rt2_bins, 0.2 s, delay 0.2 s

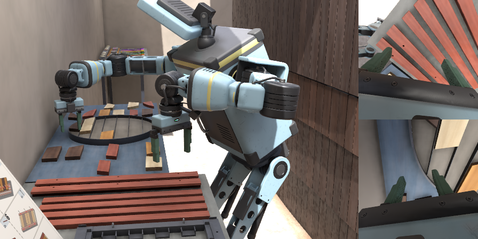R 570 -331 61, 0 0 -100, -100 0 0, 59. L 417 333 132, 0 0 -100, 97 25 0, 110. Base. Camera 946 1463 583, -42 -86 -27, -90 45 -2

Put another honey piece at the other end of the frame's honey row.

0 128 128 128 128 128 128 119 128 128 128 128 128 128 0 123 116 121
